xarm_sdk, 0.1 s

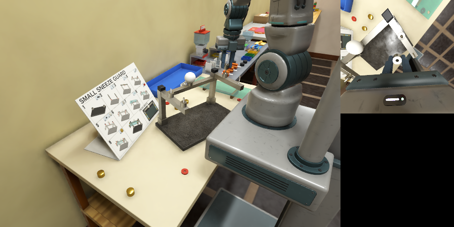R 310 -211 284, 4 -1 -100, -76 -64 -2, 23. Base. Camera -33 638 630, 51 -65 -56, -80 -61 -2
arm.set_servo_cartesian([310.4, -211.1, 284.0, -178.9, -1.8, -49.9])
arm.set_gripper_position(176)
base.move(0.0, 0.0, 0.0)

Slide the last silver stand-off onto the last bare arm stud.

arm.set_servo_cartesian([274.0, -239.4, 283.9, -178.9, -1.8, -51.9])
arm.set_gripper_position(0)
